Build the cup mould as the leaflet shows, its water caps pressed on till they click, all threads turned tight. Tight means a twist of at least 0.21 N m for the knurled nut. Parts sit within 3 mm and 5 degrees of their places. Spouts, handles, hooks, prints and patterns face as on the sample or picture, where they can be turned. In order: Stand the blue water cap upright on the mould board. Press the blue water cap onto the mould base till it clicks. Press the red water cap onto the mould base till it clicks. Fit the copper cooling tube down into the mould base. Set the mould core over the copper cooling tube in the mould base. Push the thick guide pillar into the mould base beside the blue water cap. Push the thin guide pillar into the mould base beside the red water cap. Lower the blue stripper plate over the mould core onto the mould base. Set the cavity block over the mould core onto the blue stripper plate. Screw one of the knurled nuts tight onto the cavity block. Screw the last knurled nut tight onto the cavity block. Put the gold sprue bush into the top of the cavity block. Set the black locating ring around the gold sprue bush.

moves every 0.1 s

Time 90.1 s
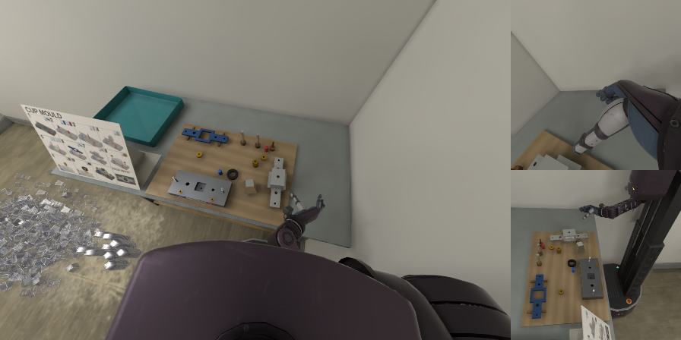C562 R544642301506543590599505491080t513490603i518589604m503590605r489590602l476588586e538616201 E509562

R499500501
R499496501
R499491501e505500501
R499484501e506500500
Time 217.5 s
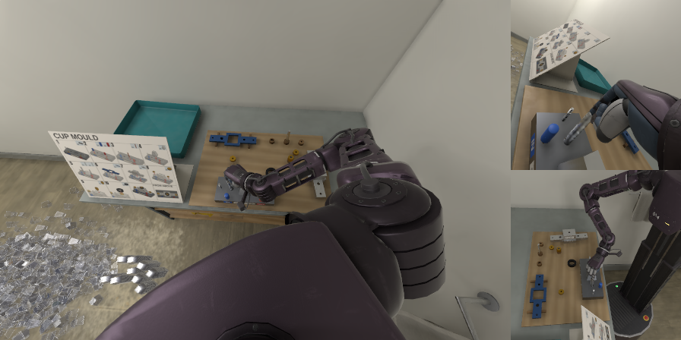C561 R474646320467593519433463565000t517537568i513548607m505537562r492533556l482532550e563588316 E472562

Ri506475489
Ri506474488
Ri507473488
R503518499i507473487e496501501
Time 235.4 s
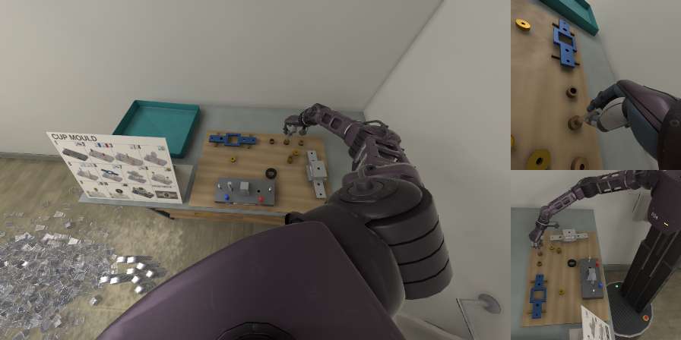C562 R539656385500600499428500569004t513531604i521547606m506548605r491535547l482535543e571583313 E472562

Re495517491
Re493518491
Re491518491
Re489518491
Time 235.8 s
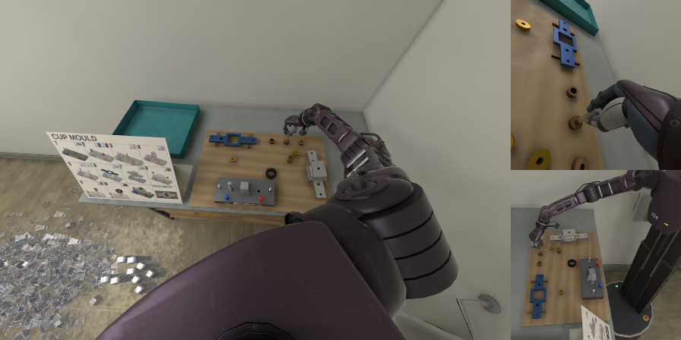C562 R539656385500600499428500569004t513531604i521547606m506548605r491535547l482535543e569590309 E472562

R500496499e490515493
R500491499e497507495
R499485498
R498480496
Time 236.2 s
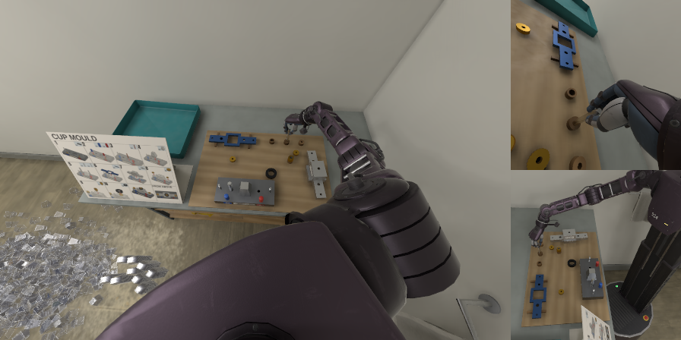C562 R539654385500600499428500569004t513531604i521547606m506548605r491535547l482535543e568594307 E472562

R495478491501498499500
R489480479500496500500
R482482466500494500500
R477485455500492500500
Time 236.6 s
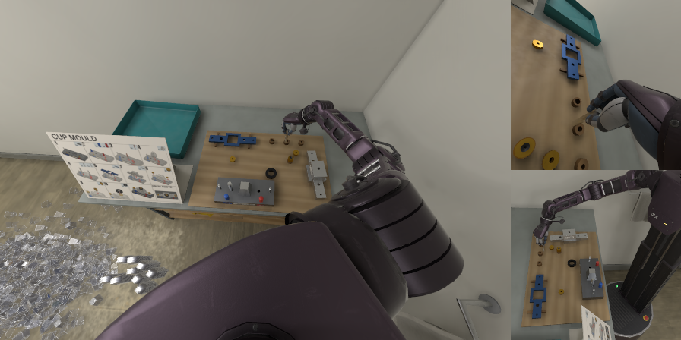C562 R534645376501600500424500565004t513531604i521547606m506548605r491535547l482535543e576592302 E472562

R473488449500489500500
R472492446499488501500
R471495446499487501500e513503478
R472497446500487500500
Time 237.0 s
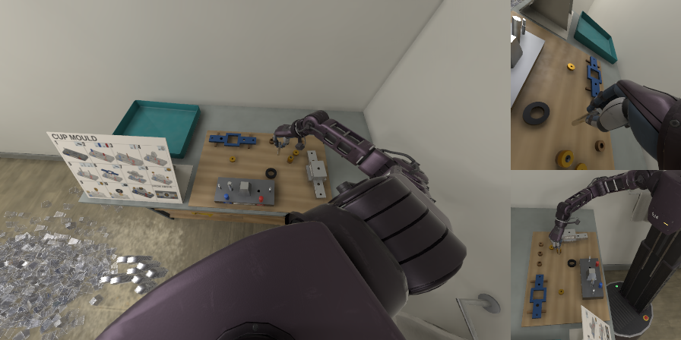C562 R525643358500600500416500554004t513531604i521547606m506548605r491535547l482535543e584591294 E472562

R472498446500487500500
R472499447499487500500
R471501446499487501500
R471503447499488501500e496517479
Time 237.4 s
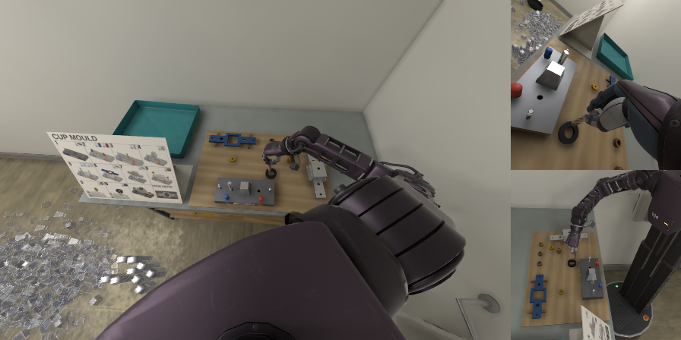C562 R513643334500600500407500536004t513531604i521547606m506548605r491535547l482535543e586593287 E472562

R473504449500489500500e488527471
R476505456500491500500e485527471
R481507464500494500500e485523473
R487508476499496500500e487518479
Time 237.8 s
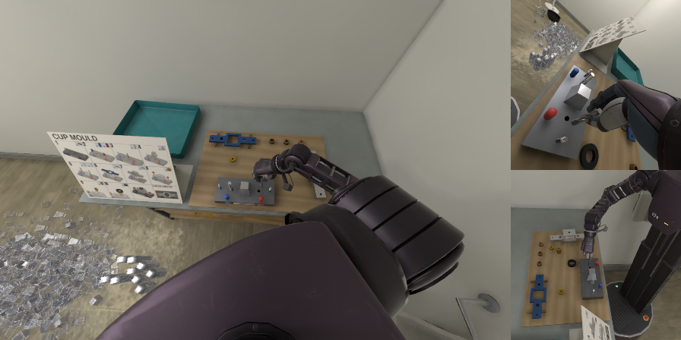C562 R505645318500600501403500526004t513531604i521547606m506548605r491535547l482535543e581603276 E472562

R492508486
R496505494
R498502498500499500500
hold
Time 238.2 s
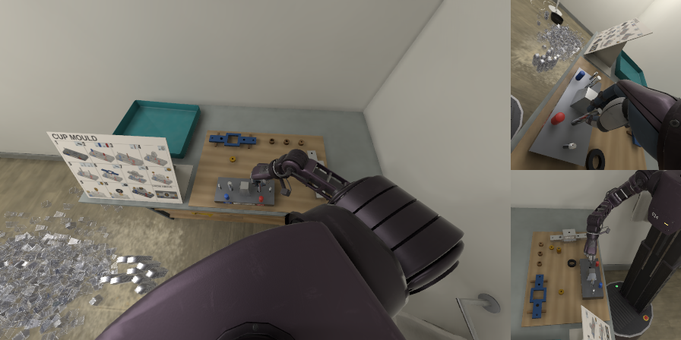C562 R504647315500600500403500524004t513531604i521547606m506548605r491535547l482535543e579606272 E472562

R499499500500500500500
hold
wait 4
R498500501
R498501501
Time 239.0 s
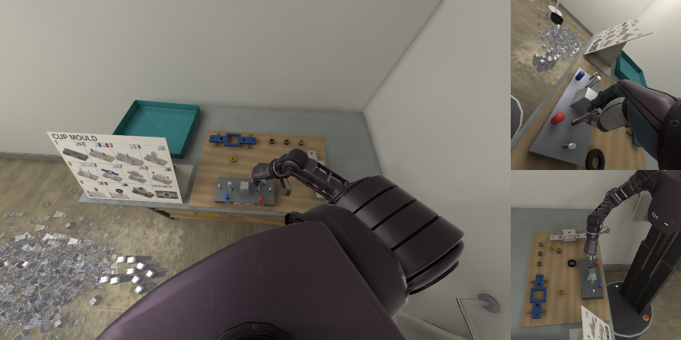C562 R503647316500600500403500524004t513531604i521547606m506548605r491535547l482535543e579606272 E472562

hold
R499500500
hold
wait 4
R499500499501500501500
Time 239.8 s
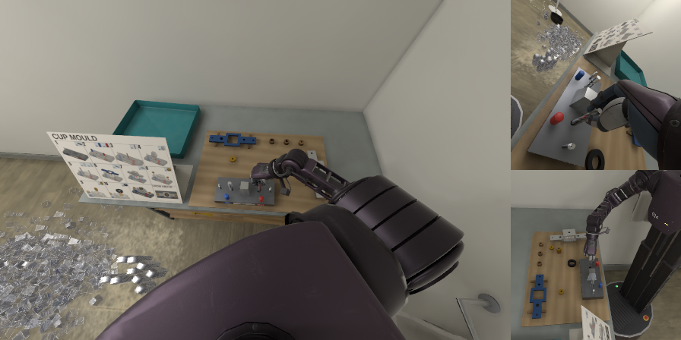C562 R503647316500600500403500524004t513531604i521547606m506548605r491535547l482535543e579606272 E472562

R499500499502500502500
R499500499502500502500
R500500499501500502500
R500501499
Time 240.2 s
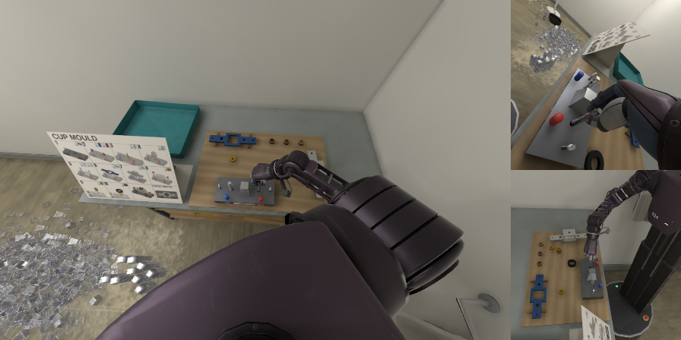C562 R503647316497600502403497524004t513531604i521547606m506548605r491535547l482535543e579606271 E472562

R499502500
R498503500
R498504500
R499504500
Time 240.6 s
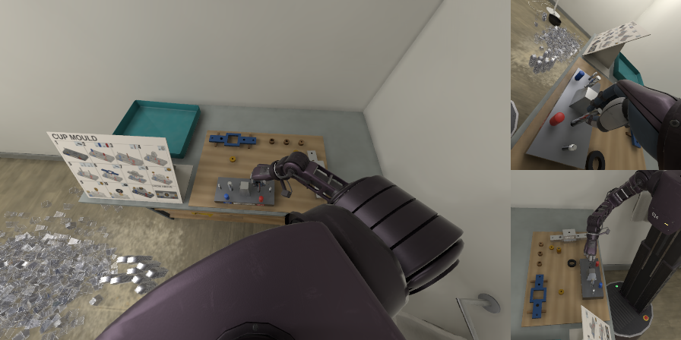C562 R503648316497600502403496524004t513531604i521547606m506548605r491535547l482535543e579606270 E472562

R500504500
hold
R499501499
hold
hold
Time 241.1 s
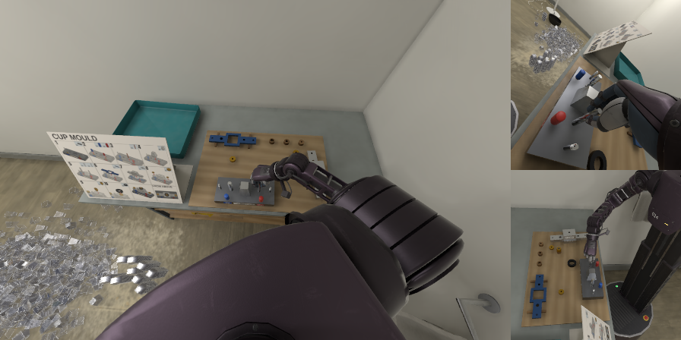C562 R503649316497600502403497524004t513531604i521547606m506548605r491535547l482535543e579606270 E472562

hold
R499500500
R499501500
R499502500
hold
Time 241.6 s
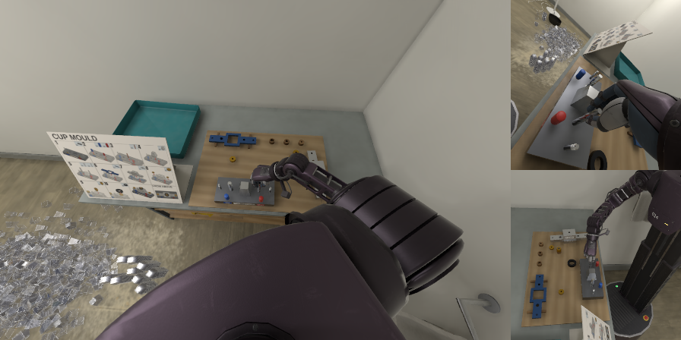C562 R503650316497600502403497524004t513531604i521547606m506548605r491535547l482535543e579606270 E472562

hold
R499501500t500507498i499496499m500497499r500501500
Rt500502500i500499500m500499500r500501500
Rt500499500i500501500m500501500r500499500
Rt500497500i500503500m500503500r500499500
R499500500t500495500i500505500m500505500
Rt500488499i501513499m500512499r500499503l500500502
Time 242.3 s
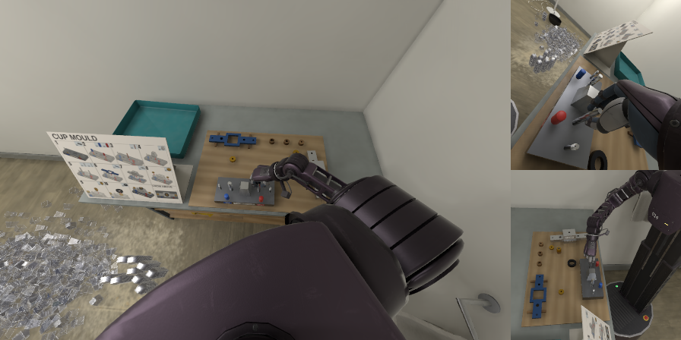C562 R503650316497600502403497524012t513527605i521551606m506552605r491535547l482535543e579606270 E472562

Rt500491500i499511500m500510500l500499503
Ri499507500m500506500r500499506l501498505
Rl500499503
Rl500500503
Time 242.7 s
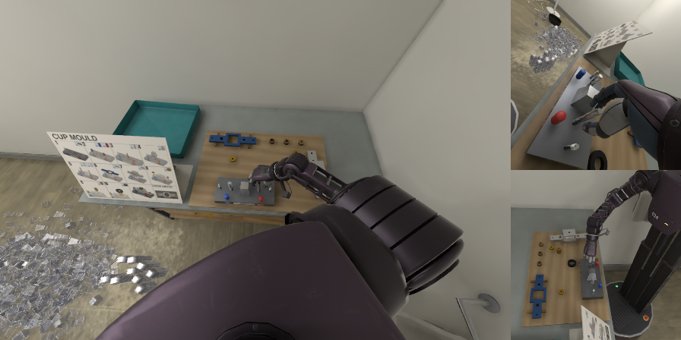C562 R503650316497600502403497524028t513519605i520560606m506560605r492534553l482533548e579606270 E472562

Rr500500502l500500501
Rr500500502l500500501
Rl500500501
hold
Rr500500501
Rl501500501
R499499499l501499501
R499496499
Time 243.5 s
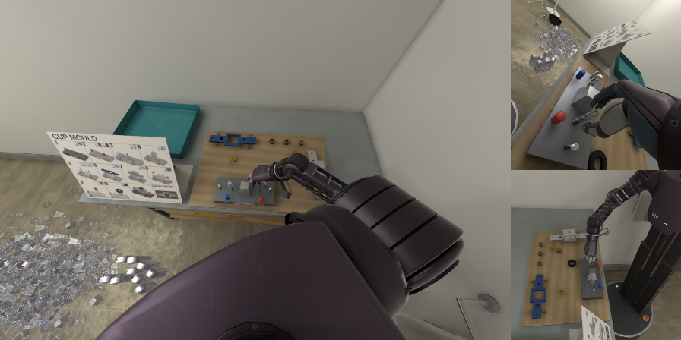C562 R503650316497600502403497524028t513519605i520560606m506560605r492533556l482533550e579606270 E472562

R499492500
R499488500
R499486500
R499485499
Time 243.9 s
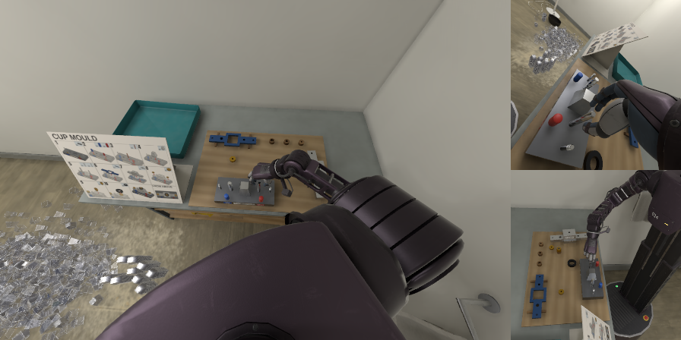C562 R503645316497600502403497524028t513519605i520560606m506560605r492533556l482533550e580605271 E472562

R499487500
R499490500
R499494500
hold
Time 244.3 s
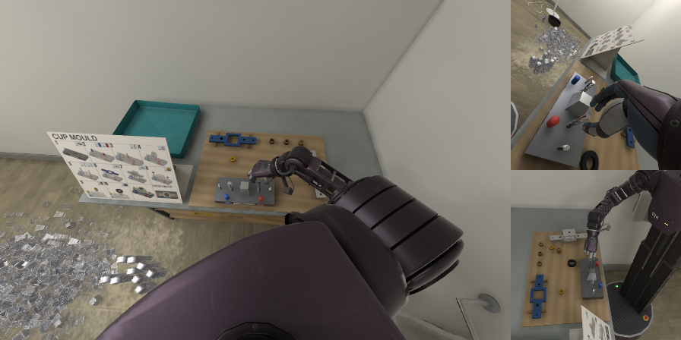C562 R503641316497600502403496524028t513519605i520560606m506560605r492533556l482533550e580605272 E472562

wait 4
Rt503502500i500503500m500501500
Rt524514498i501519499m500511503r500500504l500500501
Rt540530487i502538493m500534502r499506526l500500512
Rt541546473i502553479m499550494r495540545l494518534
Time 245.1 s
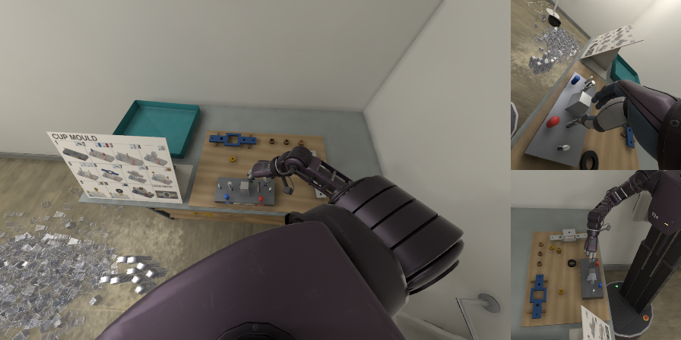C562 R503641316497600502403497524032t534529603i521577605m506571608r491533562l482532553e580605272 E472562

Rt519553463i501542478m498553482r494577530l484552532
Rt495544467i500523484r495579505l483569510
Rt487527480i500509492l487553492
Rt493509493i499500500m499504497l495523488
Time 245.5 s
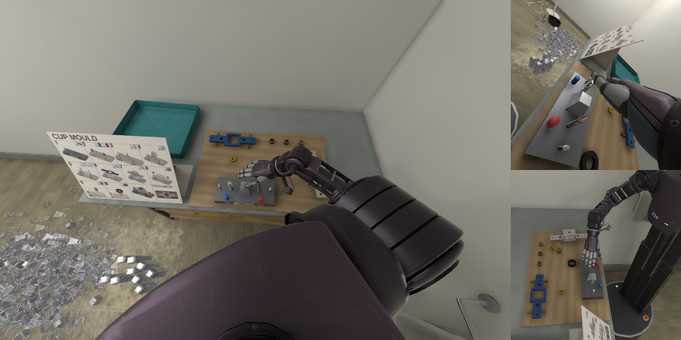C562 R503641316497600502403497524024t551584565i522618584m504623592r486613590l466595579e580605272 E472562

Rt498496503i495482515m499482511r500497502l499504496
Rt495482510i492454525m499442512r502464514l502484509
Rt486471511i493432519m501418485r504428499l510449507
Rt476462503i497440508m502433462r506427468l515438486
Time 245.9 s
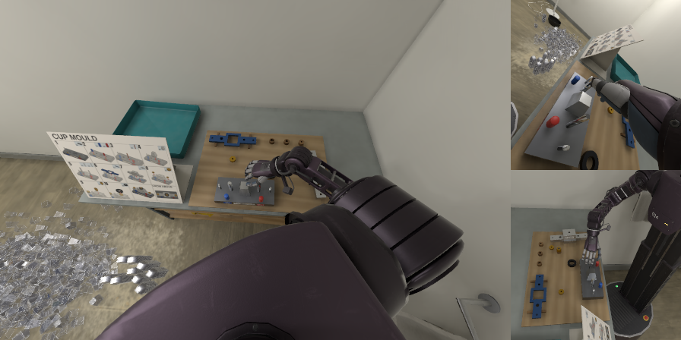C562 R503641316497600502403497524000t544572573i514579607m503570603r487581601l468581585e580605272 E472562

Rt476467496i500465499m502467460r505452459l512451466
Rt482477494i501490498l509480467
Rt491489496i500496499
Rt495496498m500500498r500499494l501500494
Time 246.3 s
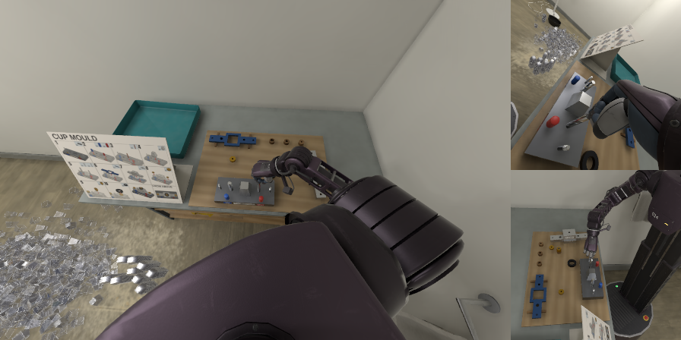C562 R503641316497600502403497524000t522540570i514544606m505537564r492533561l481533553e580605272 E472562

R499500500500500502500t498499499i500497499r500500496
R499500500500500504500t499499499m500500499r500501496
R500501500500499508500t499499499e509493496
R501501500499499512500
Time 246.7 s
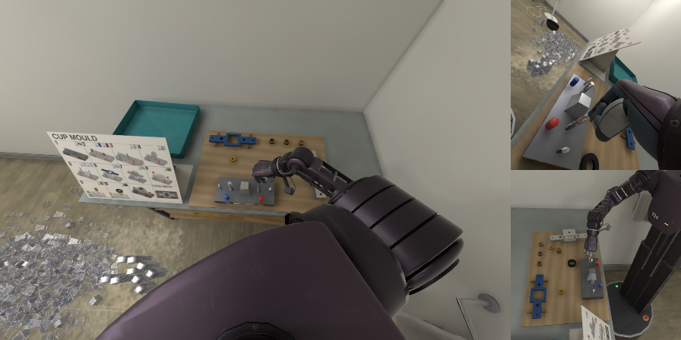C562 R503641316491600502403491524000t519537567i514540605m505537563r492534556l481533550e582604271 E472562

R502501501499499514500
R501502501499499515500
R501502502499499514500
R501502501499500511500
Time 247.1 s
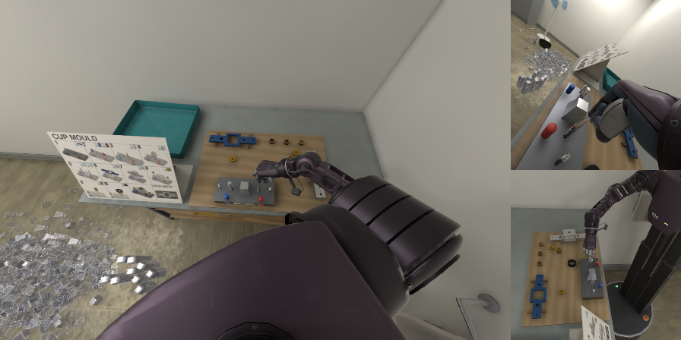C562 R503642316472596500406473523000t518537567i514540605m505537563r492534555l481533550e585601268 E472562

R500501501499500506500
R499501500
R498503500
R498506500500500500500
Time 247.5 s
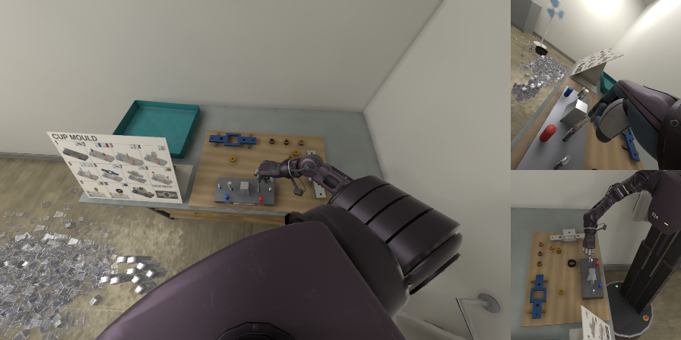C562 R504643316467594499408468523000t518537567i514540605m505537563r492534555l481533550e586601267 E472562

R498508500
R499508500i500499500
R499508500
R499509500
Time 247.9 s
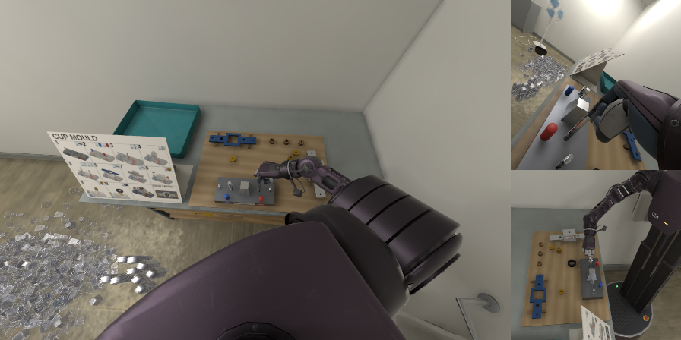C562 R503645317466594499408467523000t518537567i514540605m505537563r492534555l481533550e585602267 E472562

R499510500
R499510500
R499511500i500501500
R499511500
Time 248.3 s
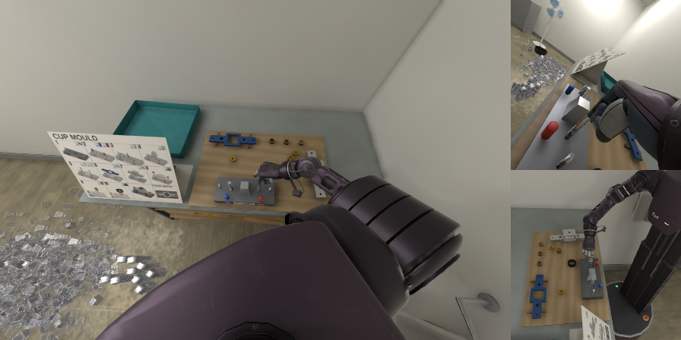C562 R503646317466594500408467523000t518537567i515539604m505537563r492534555l481533550e584602267 E472562

R499511499
R499511499
R499511499
hold
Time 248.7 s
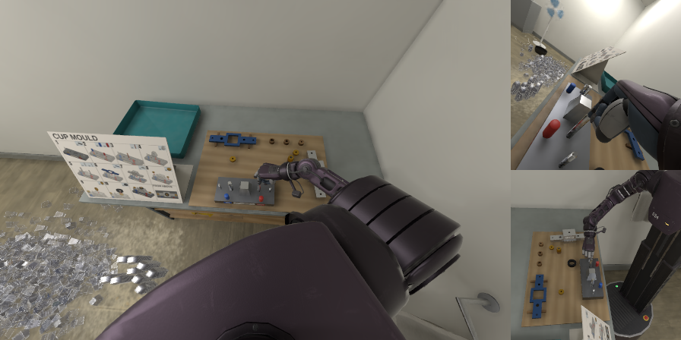C562 R503648317466594500408467523000t518537568i515539604m505537563r492534555l481533550e584603267 E472562

Ri499502501
hold
hold
R499506500
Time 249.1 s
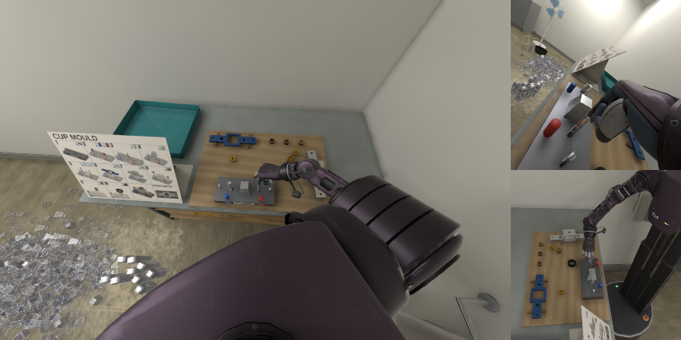C562 R503648317466594500408467523000t518537567i514540605m505537563r492534555l481533550e583603267 E472562

R499507500i500501500
R499509500
R499511499
R499512499i499503501
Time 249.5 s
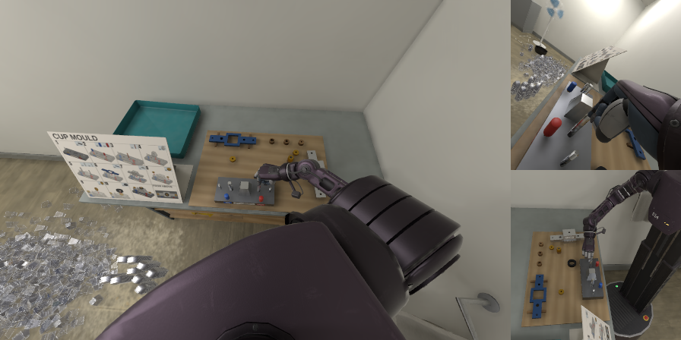C562 R503649317466594500408467523000t518537567i515539604m505537563r492534555l481533550e583603267 E472562

R499513499
R499513500
R499513500i500501500
hold
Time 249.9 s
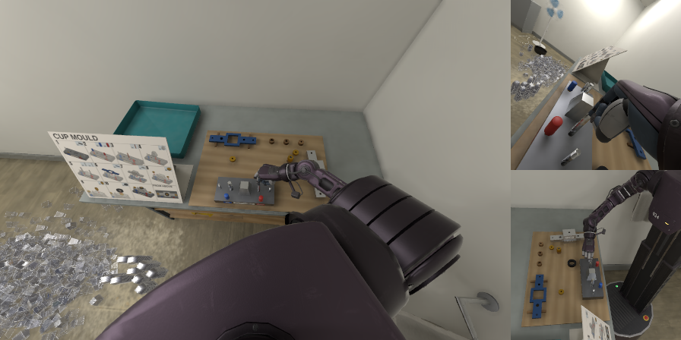C561 R503650318465594500409466523000t518537567i514542605m505537563r492534555l481533550e582604267 E472562

hold
R499509499
R499506499i500499500
R499502499
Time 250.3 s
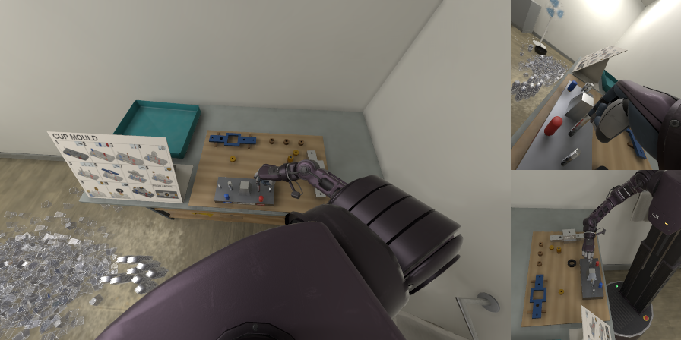C561 R503650317466594500409467523000t518537567i514542605m505537563r492534555l481533550e583604267 E472562

R499498499
R498495500i500498499
R496492501
R495492503
